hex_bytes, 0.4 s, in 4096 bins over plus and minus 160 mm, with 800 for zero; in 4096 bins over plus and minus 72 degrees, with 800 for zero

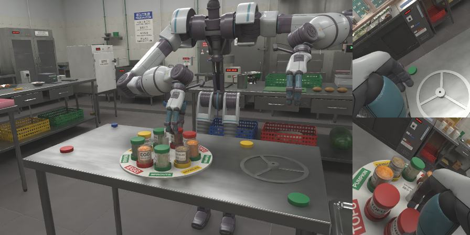R -5 349 1140, 0 100 0, -41 0 -91, 49, tips 20 21 153, 30 90 154, 5 91 154. L 429 199 999, 0 100 0, 37 1 93, 75, tips 21 -10 153, 30 -106 155, 6 -106 155. Base. Camera 445, -1 25 97, 100 3 0

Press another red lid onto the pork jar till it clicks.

8098057D6800800800B6C8008008008008008008008008008008008008008008005D4800800800800800800800800800800800800
